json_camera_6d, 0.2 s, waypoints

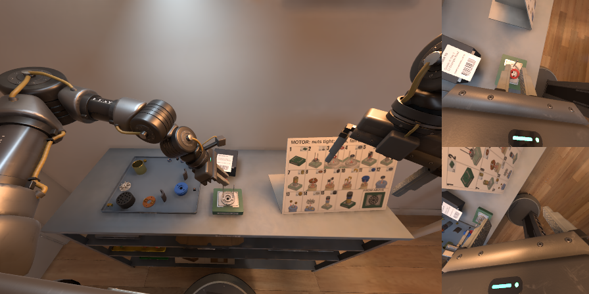R 299 52 312, 0 74 68, 70 48 -53, 110. L 13 110 504, 60 58 55, 4 67 -74, 20. Base. Camera 589, 0 -74 -67
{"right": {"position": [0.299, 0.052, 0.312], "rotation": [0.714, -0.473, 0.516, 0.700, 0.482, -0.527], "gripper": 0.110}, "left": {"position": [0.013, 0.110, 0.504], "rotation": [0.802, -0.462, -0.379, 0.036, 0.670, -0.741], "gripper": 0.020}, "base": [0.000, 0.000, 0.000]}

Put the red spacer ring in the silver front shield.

{"right": {"position": [0.298, 0.052, 0.312], "rotation": [0.714, -0.473, 0.516, 0.700, 0.482, -0.527], "gripper": 0.110}, "left": {"position": [0.029, 0.126, 0.516], "rotation": [0.798, -0.444, -0.408, -0.006, 0.671, -0.742], "gripper": 0.000}, "base": [0.000, 0.000, 0.000]}
